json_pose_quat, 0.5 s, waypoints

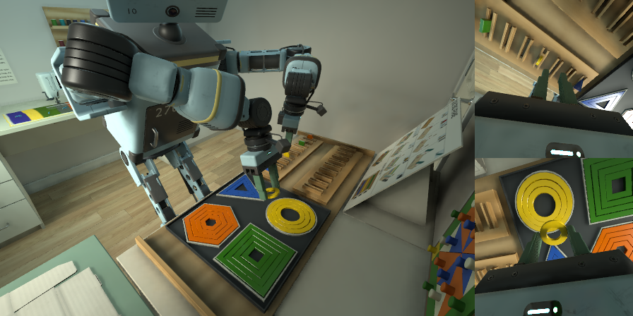R 554 -56 877, 32 -1 -95, 0 -100 1, 49. L 479 172 899, -7 5 -100, 36 -93 -8, 20. Base. Camera 790 -460 1253, -56 65 -51, 76 65 -1
{"right": {"position": [0.554, -0.056, 0.877], "rotation": [0.005, 0.987, 0.003, 0.162], "gripper": 0.049}, "left": {"position": [0.479, 0.172, 0.899], "rotation": [0.033, -0.982, -0.182, 0.031], "gripper": 0.020}, "base": [0.000, 0.000, 0.000]}

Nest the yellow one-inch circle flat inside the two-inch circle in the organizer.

{"right": {"position": [0.610, -0.038, 0.848], "rotation": [0.005, 1.000, 0.008, 0.009], "gripper": 0.043}, "left": {"position": [0.463, 0.208, 0.872], "rotation": [0.001, -1.000, 0.001, -0.004]}}
